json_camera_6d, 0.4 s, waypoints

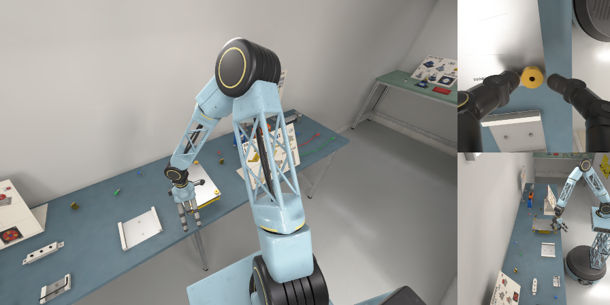R -207 264 904, -1 74 67, 35 63 -69, 33, tips 0 -29 176, 30 125 157, 0 27 178, -30 125 157. Base. Camera 927, 0 -74 -68
{"arm": {"position": [-0.207, 0.264, 0.904], "rotation": [0.936, -0.232, 0.263, 0.351, 0.632, -0.691], "gripper": 0.033, "thumb": [0.000, -0.029, 0.176], "index": [0.030, 0.125, 0.157], "middle": [0.000, 0.027, 0.178], "ring": [-0.030, 0.125, 0.157]}, "base": [0.000, 0.000, 0.000]}

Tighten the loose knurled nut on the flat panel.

{"arm": {"position": [-0.206, 0.264, 0.904], "rotation": [0.939, -0.228, 0.257, 0.343, 0.633, -0.694], "gripper": 0.029, "thumb": [0.000, -0.026, 0.176], "index": [0.030, 0.125, 0.157], "middle": [0.000, 0.024, 0.179], "ring": [-0.030, 0.125, 0.157]}, "base": [0.000, 0.000, 0.000]}
